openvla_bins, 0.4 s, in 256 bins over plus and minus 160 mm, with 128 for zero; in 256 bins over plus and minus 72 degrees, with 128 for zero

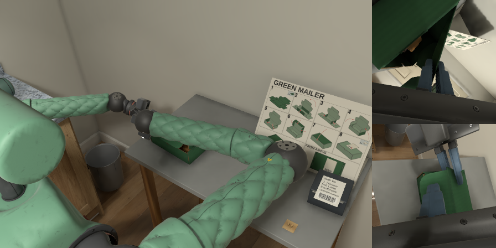R -136 12 1405, 0 9 100, 49 -87 8, 0. L -107 -18 1460, 93 37 -9, 34 -91 -24, 8. Base. Camera 1007, -7 -78 -63

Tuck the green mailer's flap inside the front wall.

136 133 143 128 128 128 0 127 133 130 134 131 124 13 128 128 128
